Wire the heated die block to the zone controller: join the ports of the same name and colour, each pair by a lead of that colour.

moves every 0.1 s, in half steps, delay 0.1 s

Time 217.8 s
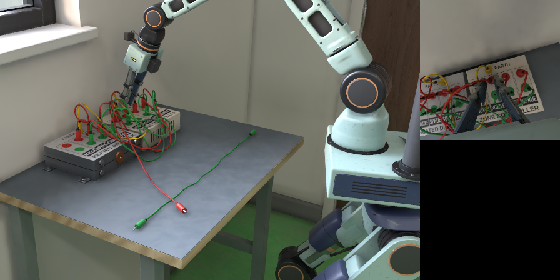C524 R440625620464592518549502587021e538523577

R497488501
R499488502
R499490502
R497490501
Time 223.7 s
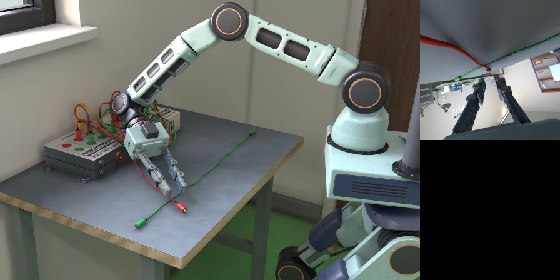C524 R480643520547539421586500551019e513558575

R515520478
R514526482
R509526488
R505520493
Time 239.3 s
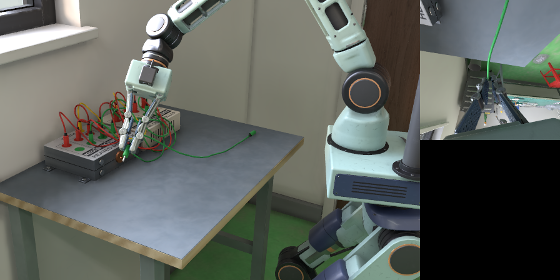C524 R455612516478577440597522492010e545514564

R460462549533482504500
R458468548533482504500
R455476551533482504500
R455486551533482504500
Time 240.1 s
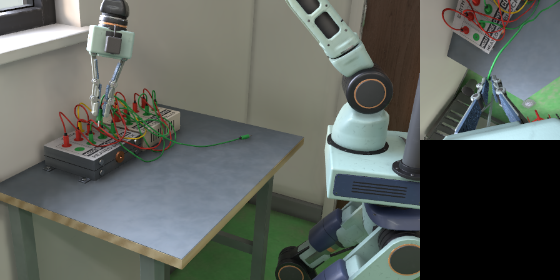C524 R436602539485597479593521531010e534521555

R456502552533482504500
R456508552533482504500
R460516547533482504500
R464530542535480505500
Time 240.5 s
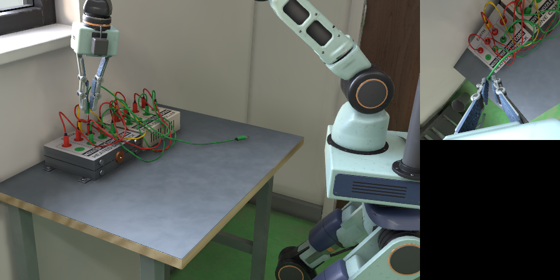C524 R426603550484599501587514548010e526529552

R470544533533482504500
R476558523531482503500
R484566513528484505500
R492564505520488503500
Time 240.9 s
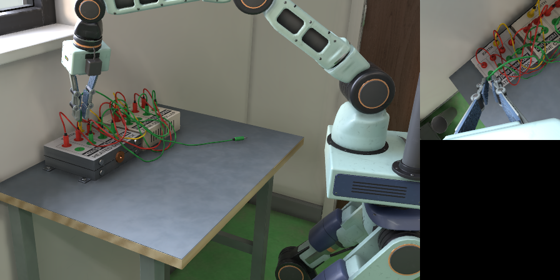C524 R420613557480596522579502561010e521535546

R497554501512494502500
R499538502
R499526497
R500514500
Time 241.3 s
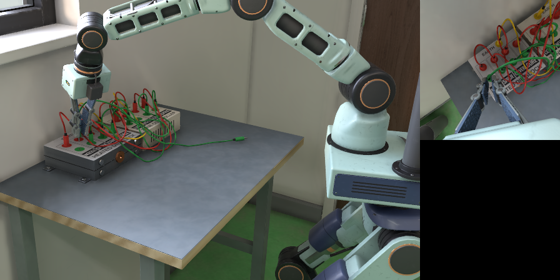C524 R419623557478593529576498565010e520537542

R500508500
hold
hold
hold
R499508502502498501500
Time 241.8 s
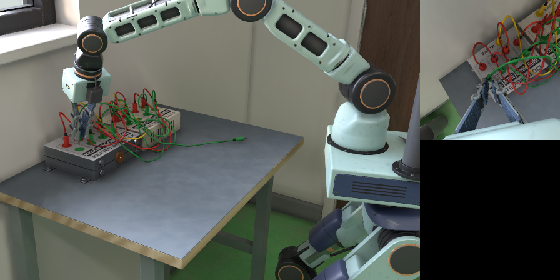C524 R419625557478593528576499565010e519538542

R499516502
R499518502502500501500
R500514500
R500518500
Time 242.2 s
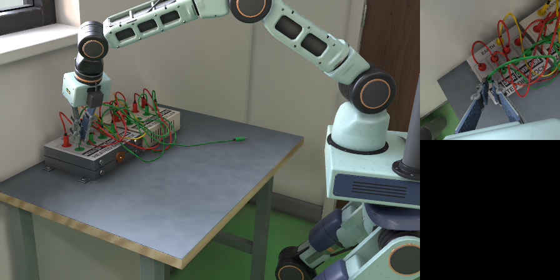C524 R419628557477593529576498565010e519539542

R500520500
R500524500
R501528498
R501532498
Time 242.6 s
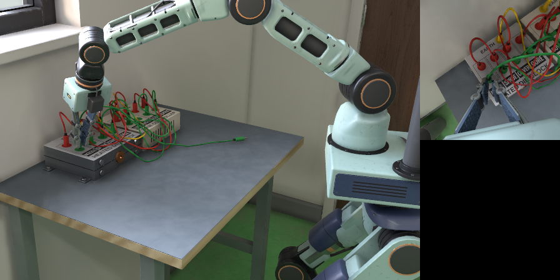C524 R419630557476592530576498565010e518540541

R503538499
R503534499
R501528498
R500514500
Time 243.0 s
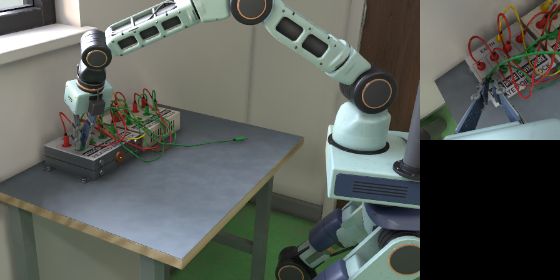C524 R419632557475592530576499565010e518540540

R500502500
R499500502
R500498500
R500498500500500500500
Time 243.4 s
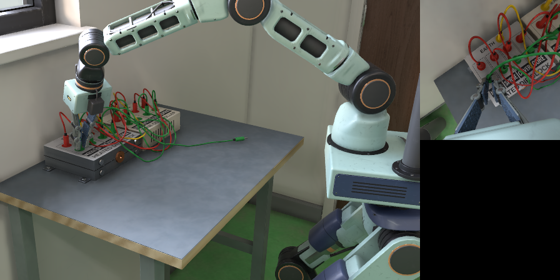C524 R419632557477593529576498565010e518540541

hold
R500500500500500500510
R500500500500500500508
hold
hold
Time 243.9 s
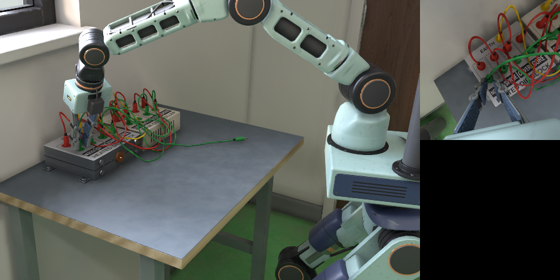C524 R419632557477593529576498565019e518540541

R500498500
R501488496
R505472493
R510452487
R513434484
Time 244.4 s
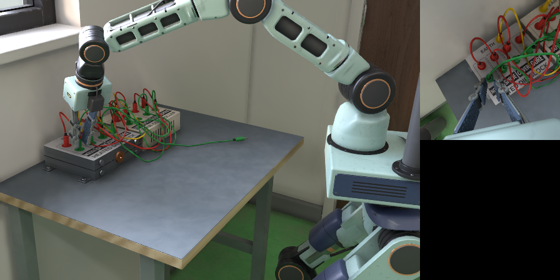C524 R419629557477593529576498565019e519538541

R515426482
R513430484
R510446487
R505466491
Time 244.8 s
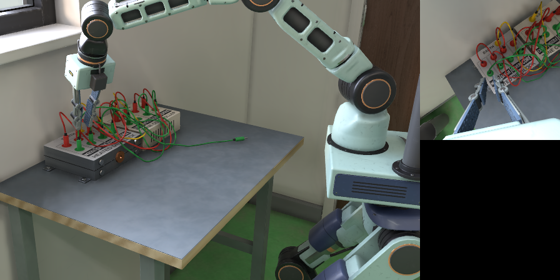C524 R422614553476593529576499565019e524532540

R501486496
R501496498
hold
hold
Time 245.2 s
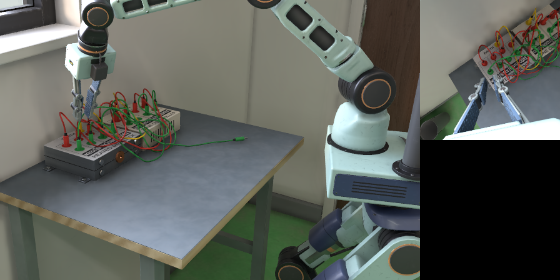C524 R423609552477593529576498565019e525530539

R510500506500498496500
R524500516497494490500
R543498527494490483500
R558498538492486476500
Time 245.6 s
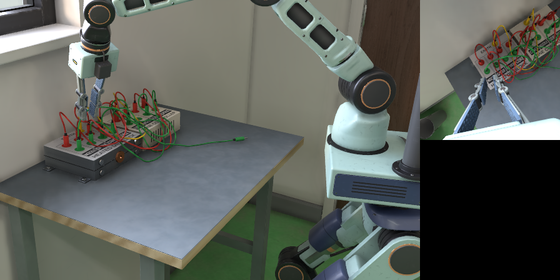C524 R427609554481594528574495567019e526529541

R566496541492482471500
R569498544493482469500
R571496545491482469500
R573498545491482469500
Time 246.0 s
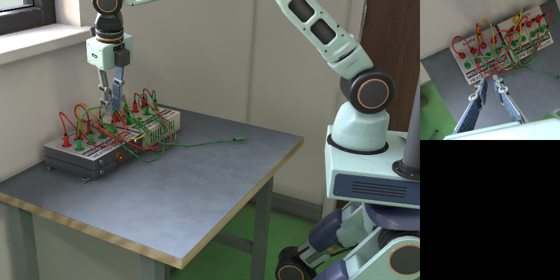C524 R441608563498598521562485577019e529526548

R569498544493484469500
R569498544493484469500
R567498543493482469500
R571498545491482467500
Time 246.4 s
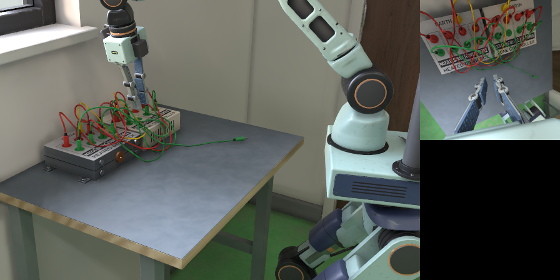C524 R457608573518597516547477585019e530525555

R570500542491482467500
R569500544493482467500
R569498544493484469500e498506527
R569500544493484469511e500508528
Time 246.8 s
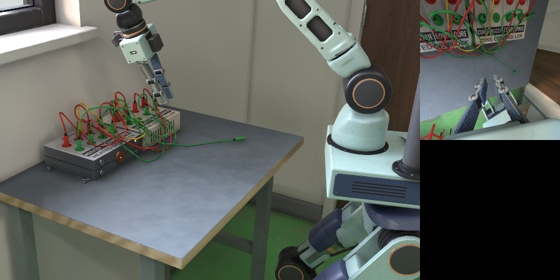C524 R472608583539591514528473592019e530526560

R566502545493482469500
R567504543493482469500
R569506544493482469500
R567512543493482469500
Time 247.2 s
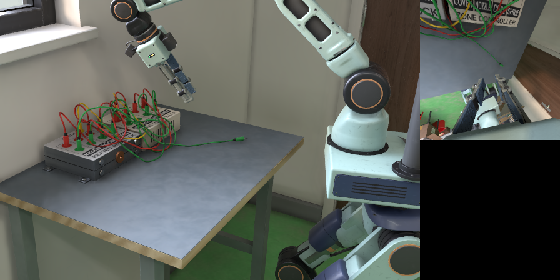C524 R487608593556581516510475596030e530527566

R564522540493482469500
R560534538493482467500
R553544534493482469500
R548556531493482469500
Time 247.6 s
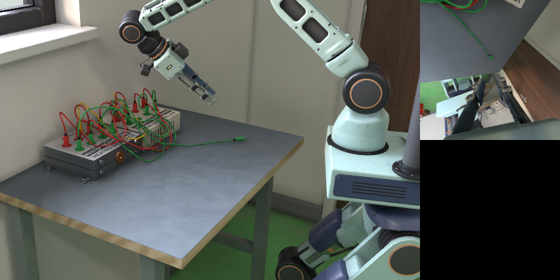C524 R501614601572567520491480598030e529530569

R541564527493482469500
R534570522493482469500
R528572517494484472500
R522572515493484474500
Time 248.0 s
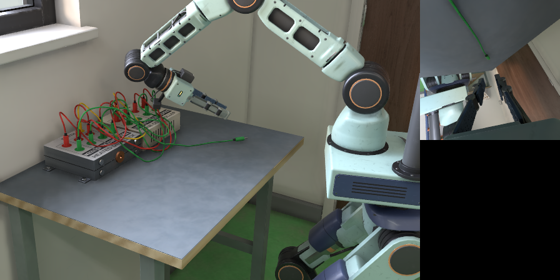C524 R510629607583549527474490596030e521540572

R519562512493486478500
R516548508496488483500
R510532506497492490500
R505522504498496495500
